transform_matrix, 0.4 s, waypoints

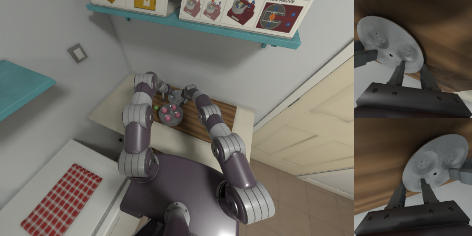R 661 152 42, 46 21 -86, 0 97 23, 41. L 660 284 44, 49 -20 -85, 0 97 -23, 41. Base. Head 18 57. Camera 12 24 767, 51 16 -84, 30 -95 0
right matrix: -0.889 0.002 0.458 0.661 0.109 0.972 0.208 0.152 -0.445 0.235 -0.864 0.042; gripper: 0.041
left matrix: -0.871 -0.003 0.491 0.660 -0.116 0.973 -0.200 0.284 -0.477 -0.231 -0.848 0.044; gripper: 0.041
base: 0.000 0.000 0.000
head: 0.307 1.000

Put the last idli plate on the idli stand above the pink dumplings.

right matrix: -0.881 0.033 0.472 0.650 0.144 0.969 0.202 0.155 -0.451 0.246 -0.858 0.103; gripper: 0.039
left matrix: -0.873 0.036 0.487 0.655 -0.086 0.970 -0.227 0.282 -0.481 -0.240 -0.843 0.104; gripper: 0.040
